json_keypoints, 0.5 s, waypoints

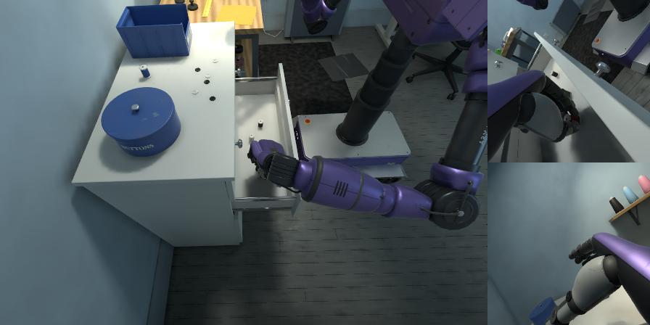R 655 -33 649, 40 91 -12, 87 -33 37, 168, tips 26 -18 216, 37 182 218, 7 183 219, -22 184 213, -49 181 180. L 643 445 47, 30 -5 -95, 14 99 0, 6, tips 26 -62 218, 42 -94 219, 11 -95 219, -17 -75 98, -39 -73 89. Camera 704 930 927, 2 -52 -86, -100 2 -3
{"right": {"points": [606.9, -141.9, 664.4, 573.4, -1.8, 614.6, 736.6, -64.3, 684.1], "thumb": [26.2, -18.5, 216.2], "index": [36.9, 182.3, 218.3], "middle": [6.9, 183.1, 219.3], "ring": [-21.9, 183.8, 212.8], "little": [-49.1, 180.7, 180.0]}, "left": {"points": [607.1, 450.7, 160.8, 645.1, 458.1, 46.5, 641.5, 432.2, 46.6], "thumb": [26.1, -62.0, 217.7], "index": [41.5, -93.9, 219.2], "middle": [10.7, -94.7, 219.5], "ring": [-17.3, -74.9, 97.9], "little": [-38.6, -72.8, 88.6]}}

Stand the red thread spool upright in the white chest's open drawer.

{"right": {"points": [606.7, -142.0, 664.2, 573.4, -1.7, 614.8, 736.4, -64.4, 684.4]}, "left": {"points": [606.1, 449.0, 153.0, 644.4, 454.0, 38.9, 641.8, 434.2, 38.9], "thumb": [25.5, -70.9, 215.5], "index": [40.3, -91.1, 218.7], "middle": [11.2, -88.8, 216.8], "ring": [-17.5, -75.3, 97.4], "little": [-37.6, -72.1, 89.2]}}
